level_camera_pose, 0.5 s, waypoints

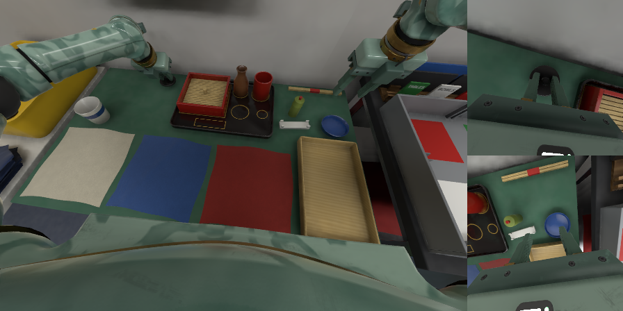R 304 292 329, 0 98 19, 100 1 -10, 54. L -263 411 539, 4 89 46, 100 0 -9, 24. Base. Head 6 64. Camera 438, 0 90 44, 100 0 0
R576573332500598519600501490054 L434603385504589546600500491024 B500500500 E500500

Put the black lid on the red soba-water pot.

R576573332501598519600501490054 L434603385504589546600500491010 E500499
